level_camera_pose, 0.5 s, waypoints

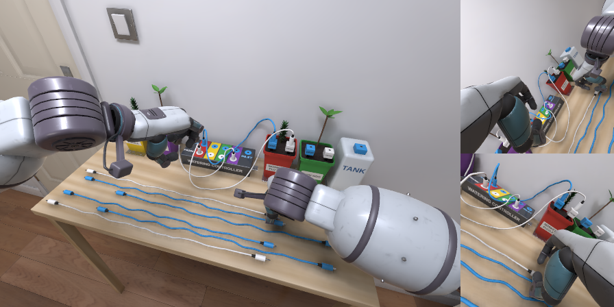R 136 543 379, 0 100 0, 29 0 96, 10, tips 24 37 133, 26 79 135, 9 54 93. L -110 337 401, 8 94 33, -68 30 -67, 13, tips 24 -35 133, 26 -82 135, 9 -55 92. Base. Camera 578, 1 65 76, 100 -2 0
R534636345500600500529500596010t500500500i500500500m500500500 L472584350508594533432530433013t500500500i500500500m500500500 B500500500

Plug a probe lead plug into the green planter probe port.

R532643347500600500533500594005t500502500i500495499m499501499 L472584350508594532432529433013m500501499
